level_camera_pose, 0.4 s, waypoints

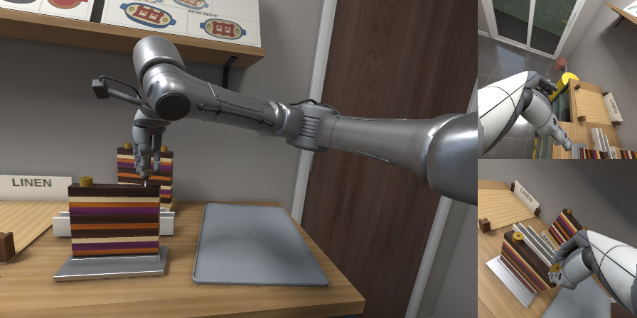R -197 150 486, 0 100 -1, -44 1 90, 16, tips 16 33 134, 25 64 135, 7 66 136, -11 60 131. L -370 16 163, -12 59 80, 86 -33 38, 104, tips 9 10 133, 25 -112 135, 7 -113 135, -11 -113 131. Base. Camera 386, 2 21 98, 100 -9 0
R451537371500600499456501590016t500500500i500500500m500500500r500500500 L407504291488559580586467538104t500500500i500500500m500500500r500500500 B500500500

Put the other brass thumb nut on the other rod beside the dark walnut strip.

R451539371501600499457501590001t498508498i499496498m500495498
